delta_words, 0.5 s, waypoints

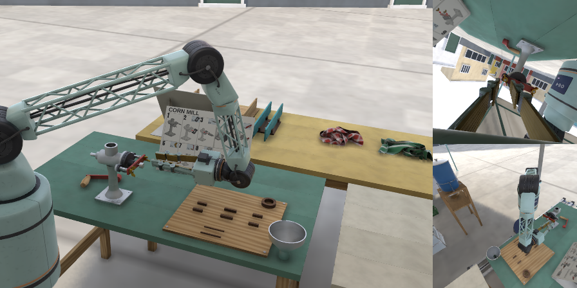R -185 835 1569, -95 3 30, -28 27 -92, 31. Base. Camera 1010, 2 43 90, 100 -5 0

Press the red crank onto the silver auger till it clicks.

R right 3 up 42 away 15 tipaway 23 ccw 12 tipright 18 close 3 B500501500
